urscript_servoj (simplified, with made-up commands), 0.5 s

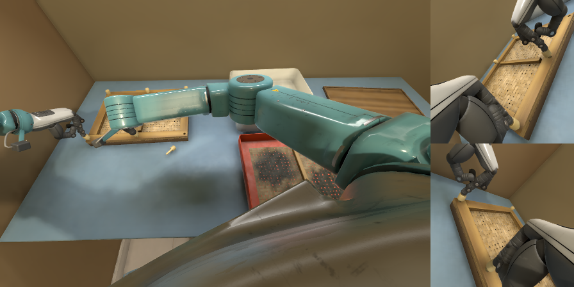R joints 77 1 -86 77 29 -73 72, 566 79 68, 10 2 -100, 98 17 10, 0, tips 21 44 80, 17 48 125, 6 44 75. L joints 77 42 -76 64 103 -47 -40, 632 241 68, 6 -8 -100, -64 76 -10, 0, tips 21 -43 81, 18 -44 123, 6 -44 75. Torso joints 293. Base. Head -26 57. Camera 134 -31 514, 49 -23 -84, -44 -90 0
right: servoj([1.3469, 0.0256, -1.4964, 1.3516, 0.5064, -1.2687, 1.2566])
right: rq_move(255)
right: set_thumb([0.021, 0.044, 0.080])
right: set_index([0.017, 0.048, 0.125])
right: set_middle([0.006, 0.044, 0.075])
left: servoj([1.3477, 0.7260, -1.3329, 1.1176, 1.7910, -0.8262, -0.6975])
left: rq_move(255)
left: set_thumb([0.021, -0.043, 0.081])
left: set_index([0.018, -0.044, 0.123])
left: set_middle([0.006, -0.044, 0.075])
set_torso([0.293])
set_base([0.000, 0.000, 0.0000])
set_head([-0.4502, 1.0007])

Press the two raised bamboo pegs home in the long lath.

right: servoj([1.3383, 0.0254, -1.5015, 1.3514, 0.5080, -1.2725, 1.2574])
right: set_thumb([0.021, 0.045, 0.080])
right: set_index([0.016, 0.050, 0.125])
right: set_middle([0.006, 0.043, 0.075])
left: servoj([1.3426, 0.7049, -1.3285, 1.0714, 1.7980, -0.8383, -0.7368])
left: set_thumb([0.022, -0.044, 0.080])
left: set_index([0.017, -0.047, 0.124])
left: set_middle([0.006, -0.044, 0.074])
set_base([0.000, 0.000, -0.0004])
